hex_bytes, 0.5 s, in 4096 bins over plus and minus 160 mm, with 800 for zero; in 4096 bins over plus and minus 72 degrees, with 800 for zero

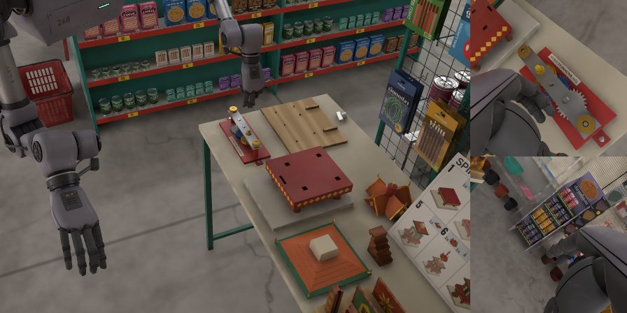R -300 798 584, -5 94 -33, 61 -23 -76, 96, tips 15 -12 123, 26 105 124, 5 106 125, -16 106 122, -40 102 103. L 43 941 1356, -13 93 35, -23 -37 90, 48, tips 15 -15 125, 23 -78 125, 5 -79 126, -11 -40 66, -27 -38 59. Base. Camera 1065, 1 67 74, 100 -1 0

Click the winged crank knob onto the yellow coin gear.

8008008008008008000008008008008008008008008008008008008008008008004CE73570498A7D480B7E0800800800800800800800800800800800800800800800800800800
